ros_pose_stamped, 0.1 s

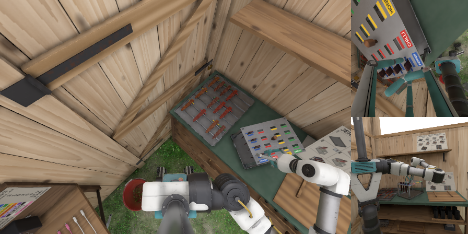R 189 -492 188, 37 9 -93, -67 72 -19, 52, tips 0 -26 199, -38 -22 122, -23 14 199. Base. Camera 46 -12 1033, 42 0 -91, -1 -100 -1
pose: {position: {x: 0.1891, y: -0.4917, z: 0.1883}, orientation: {x: -0.373, y: 0.908, z: -0.026, w: 0.191}}
gripper: {position: 0.0519}
thumb: {thumb_x: 0.0000, thumb_y: -0.0265, thumb_z: 0.1993}
index: {index_x: -0.0378, index_y: -0.0223, index_z: 0.1218}
middle: {middle_x: -0.0229, middle_y: 0.0137, middle_z: 0.1993}
base: {forward: 0.0000, left: 0.0000, turn_left: 0.000}

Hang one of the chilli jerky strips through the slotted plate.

pose: {position: {x: 0.1985, y: -0.4915, z: 0.2092}, orientation: {x: -0.357, y: 0.914, z: -0.029, w: 0.191}}
gripper: {position: 0.0521}
index: {index_x: -0.0376, index_y: -0.0223, index_z: 0.1216}
middle: {middle_x: -0.0231, middle_y: 0.0136, middle_z: 0.1993}
base: {forward: 0.0000, left: 0.0001, turn_left: 0.000}
